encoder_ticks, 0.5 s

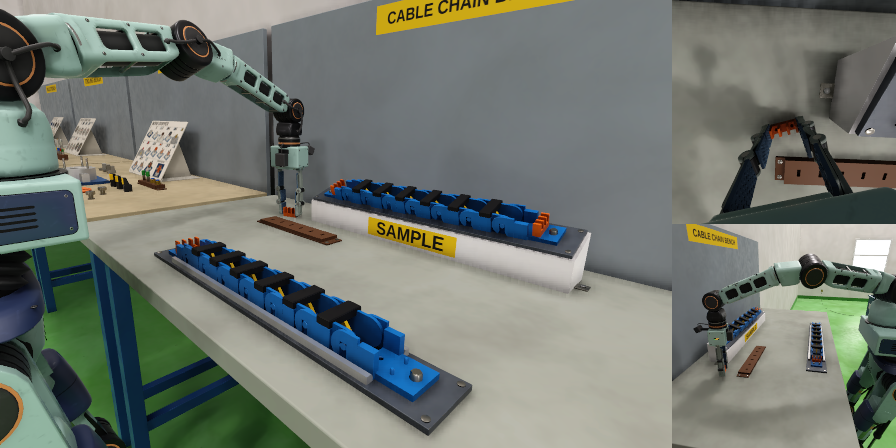R joints -26 75 -23 40 24 67 -8, 688 213 28, 1 0 -100, 31 -95 0, 43. Torso joints 425. Base. Camera -13 -666 282, 69 67 -26, 70 -71 2
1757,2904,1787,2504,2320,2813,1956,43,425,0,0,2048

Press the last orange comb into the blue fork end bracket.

1755,2892,1787,2511,2318,2818,1955,34,425,0,0,2048
